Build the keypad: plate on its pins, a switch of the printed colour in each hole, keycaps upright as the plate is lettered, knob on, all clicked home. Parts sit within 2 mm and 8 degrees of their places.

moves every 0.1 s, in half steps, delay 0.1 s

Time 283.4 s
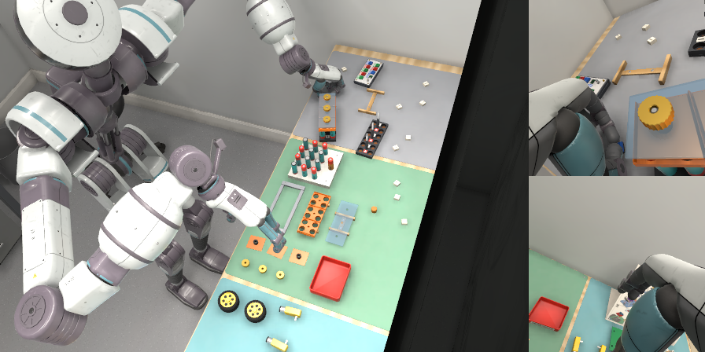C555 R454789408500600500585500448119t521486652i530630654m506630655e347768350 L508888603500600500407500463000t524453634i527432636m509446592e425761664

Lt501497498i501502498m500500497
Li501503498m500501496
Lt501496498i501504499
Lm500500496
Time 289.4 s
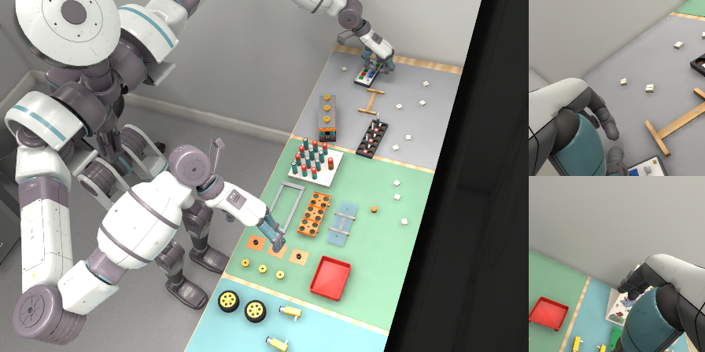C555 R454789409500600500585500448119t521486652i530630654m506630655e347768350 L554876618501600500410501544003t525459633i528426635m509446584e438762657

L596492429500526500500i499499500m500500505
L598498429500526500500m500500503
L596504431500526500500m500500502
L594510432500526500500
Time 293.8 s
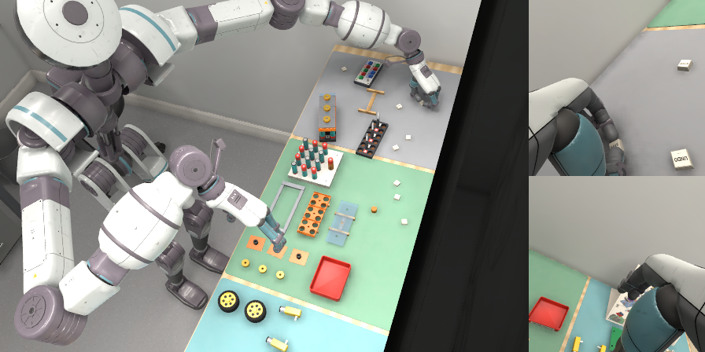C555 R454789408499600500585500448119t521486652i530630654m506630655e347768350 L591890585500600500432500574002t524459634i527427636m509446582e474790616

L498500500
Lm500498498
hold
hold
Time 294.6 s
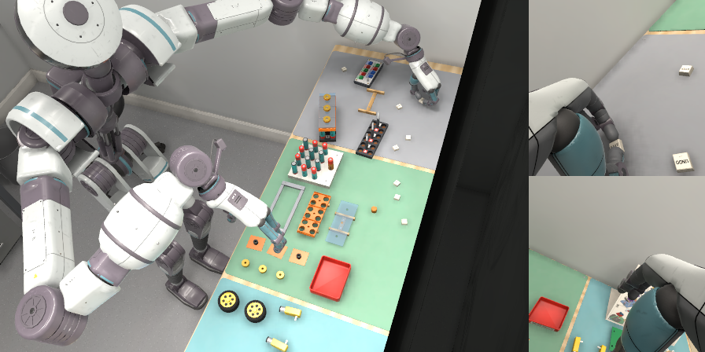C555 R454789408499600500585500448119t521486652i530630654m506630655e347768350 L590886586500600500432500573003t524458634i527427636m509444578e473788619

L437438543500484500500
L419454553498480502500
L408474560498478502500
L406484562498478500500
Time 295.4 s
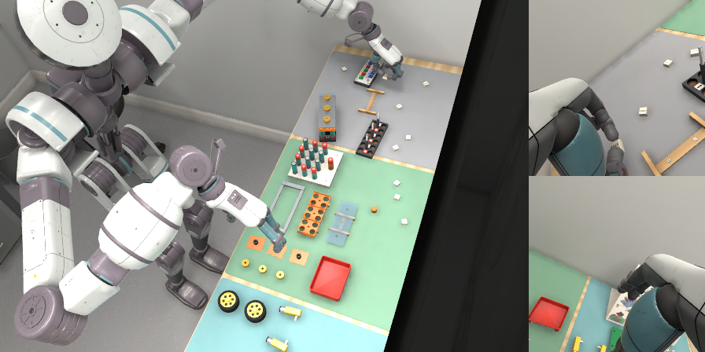C555 R454789408499600500585500448119t521486652i530630654m506630655e347768350 L558873608500600500414500552003t524458634i527427636m509444578e444764653

L414516558500480502500e433468540
L422526550498484502500
L448534535
L471536520
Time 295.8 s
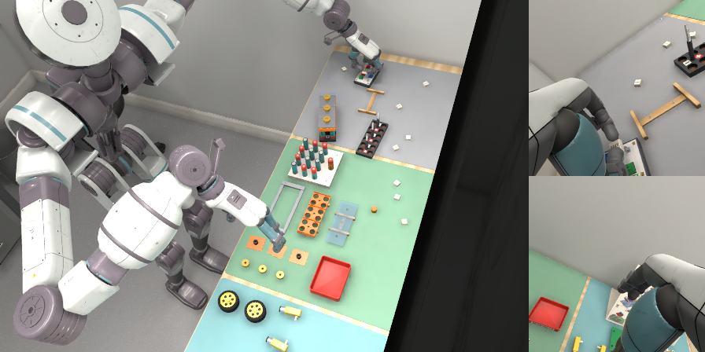C555 R454789408500600500585500448119t521486652i530630654m506630655e347768350 L540876620500600500408500540003t524458634i527427636m509444578e430757662

L493524506500500500500
hold
hold
hold
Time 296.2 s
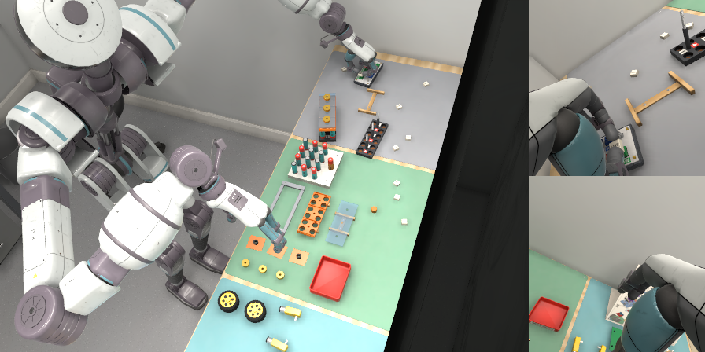C555 R454790408499600500585500448119t521486652i530630654m506630655e347768350 L539881621500600499408500540003t524458634i527427636m509444578e429757662

hold
hold
L502504500
L504508499502502500500
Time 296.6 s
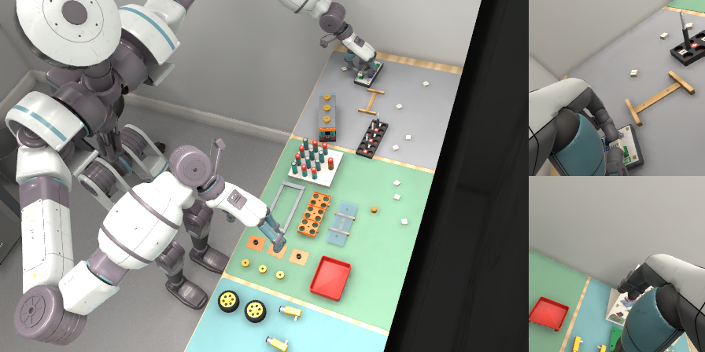C555 R454789408500600500585500448119t521486652i530630654m506630655e347768350 L539880621500600499408500540003t524458634i527427636m509444578e429757662

L502512502
L500514502
L500514502
L500512500
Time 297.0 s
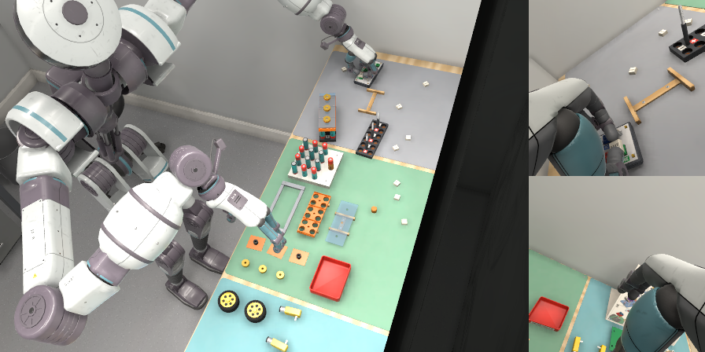C555 R454789408499600500585500448119t521486652i530630654m506630655e347768350 L539883621500600500409500541003t524458634i527427636m509444578e431758662

hold
hold
Lt500494497i501505497
L500500500t500498499i500502499
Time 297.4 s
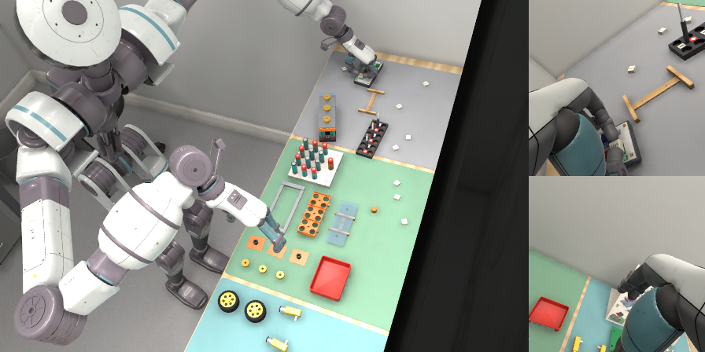C555 R454789408500600500585500448119t521486652i530630654m506630655e347768350 L539884621500600500409500541003t524458633i527427636m509444578e431758661

L500498500t500501500i500499500
L500496500
L498492500t500502500i500499500
L498490500i500497500m500501505
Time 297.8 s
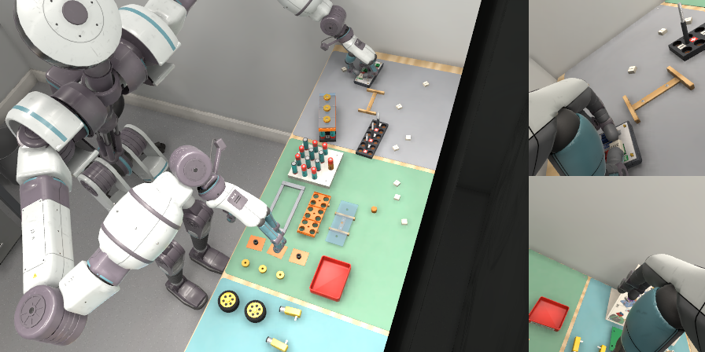C555 R454789408499600500585500448119t521486652i530630654m506630655e347768350 L539883621500600500409500541004t524459633i527426636m509444578e431758661

L498490500t500501500m500501507
L500494500498500498500t500497500i500503500m500501514
L500498500t500494500i500506500
L500502500
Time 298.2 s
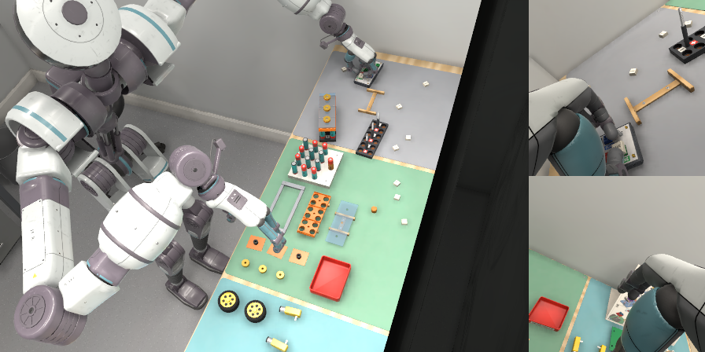C555 R454789408500600500585500448119t521486652i530630654m506630655e347768350 L539882621501600499409501541003t524459633i527426636m509446589e430757662

L500504500t500496500i501506499
L500504500t500497500i501506500
L500504500500500498500t500497500
L500504500t500496500i500503500
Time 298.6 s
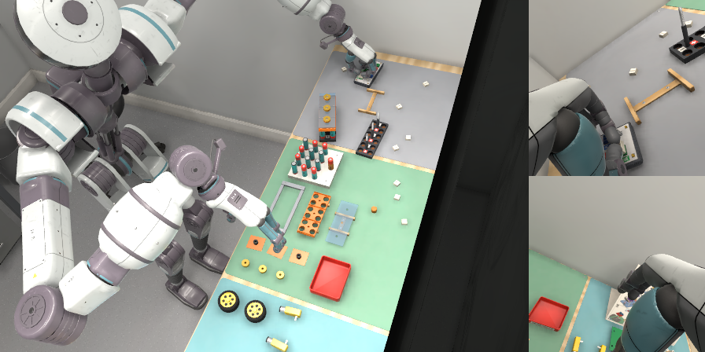C555 R454789408499600500585500448119t521486652i530630654m506630655e347768350 L539882621501600499409501541000t524453633i528433636m509445593e430757662

L500508500t500496500
L500514500t501498498i501503498m500500499
L498522500t501495497i501506497m500501497
L498530502t503486492i503514492m500501496
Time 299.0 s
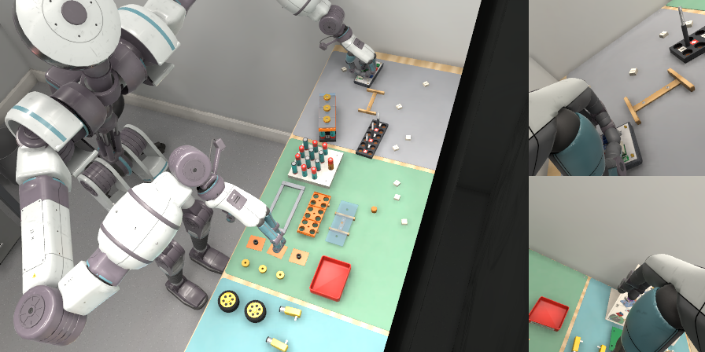C555 R454789408500600500585500448119t521486652i530630654m506630655e347768350 L539883621502600499409502541000t524451633i528435635m509445593e430758662

L498528502t504478487i504520486m500501496
Lt504477487i504521487m500500496
Lm500500496
Li504520487m500500496
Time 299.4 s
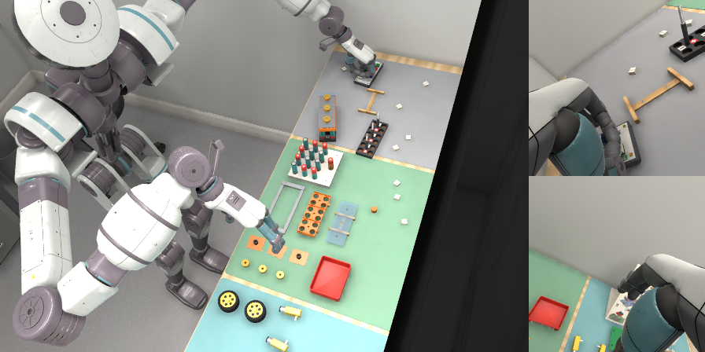C555 R453790408500600500585500448119t521486652i530630654m506630655e347768350 L539884621502600499409503540000t524450631i529437633m509446587e431758661

L500524502m500500496
L500510502m500500496
L500494502t504478488
L498478502t503486492i502512492m500500501
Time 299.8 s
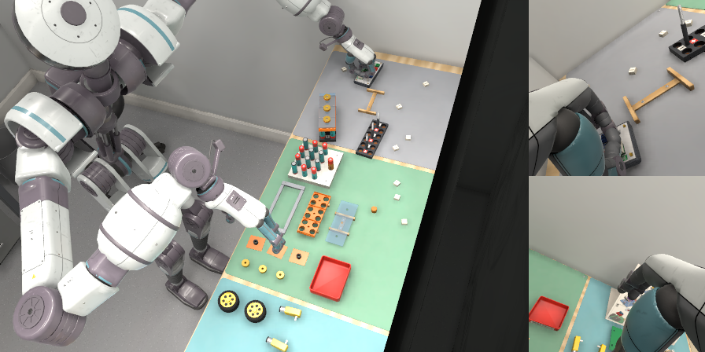C555 R454790408499600500585500448119t521486652i530630654m506630655e347768350 L539884621502600499409502541000t524450632i529437634m509446582e431758661

L497466505500498500500t501500498i499498499m500500507
L488464511500488500500t501510501i498487501m500500508
L481470516500478500500t500511502i498486502m499499508e474476511
L476476523500470502500t500509502m499500503e464484515
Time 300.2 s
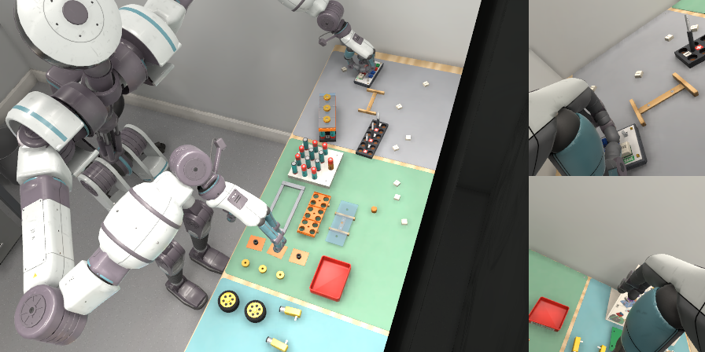C555 R454789408500600500585500448119t521486652i530630654m506630655e347768350 L537878623501600499407502535000t524455632i527430634m509446589e428755663

L475486526500466502500i499496501m500500503e457498519
L475492529500462500500e457504519
L470496535500458500500e460502516
L465498540500450502500
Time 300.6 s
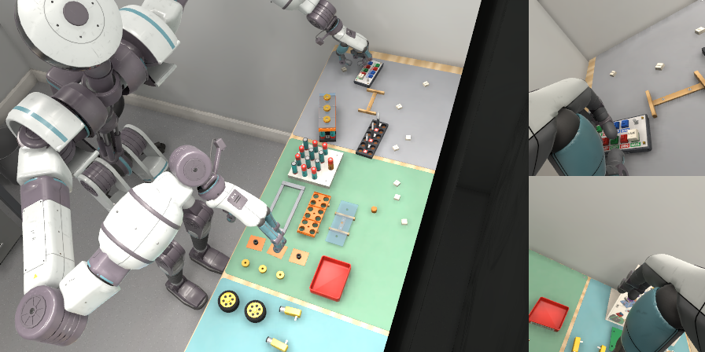C555 R454789408500600500585500448119t521486652i530630654m506630655e347768350 L532875628501600499401501511006t524461633i526423635m509446593e419753667

L462502542500446502500
L461508541500444500500
L463518540500446500500
L468528535500448502500
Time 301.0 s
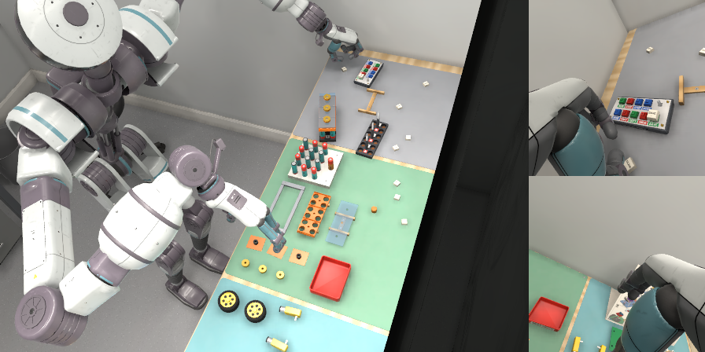C555 R454789408500600500585500448119t521486652i530630654m506630655e347769350 L524875637501600499404501473006t524461633i526423636m509446593e411754669

L477536527500460502500
L487538515502478502500
L493532506502492502500
L498516500500498502500
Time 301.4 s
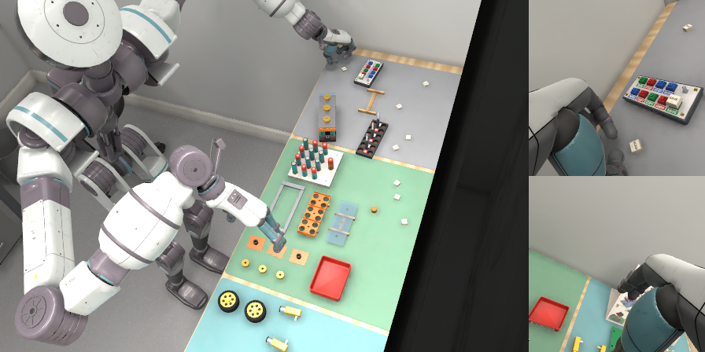C555 R454789408500600500585500448119t521486652i530630654m506630655e347769350 L520881642501600499412500452006t524461634i526423636m509446593e412757669

hold
hold
hold
L505508493
